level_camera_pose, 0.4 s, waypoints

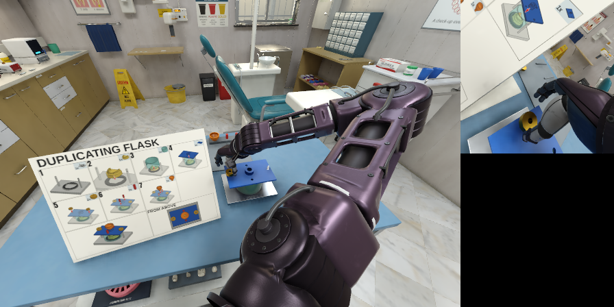R -16 427 406, 0 100 0, -67 0 74, 60, tips 7 1 104, 20 73 106, 5 73 105, -8 33 55, -18 33 49. Base. Head -57 41. Camera 530, 0 66 75, 100 0 0
R496607351500600500433500574060t500500500i500500500m500500500r500500500l500500500 B500500500 E500500

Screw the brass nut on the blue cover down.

R491607352499600500433500574052t508508501
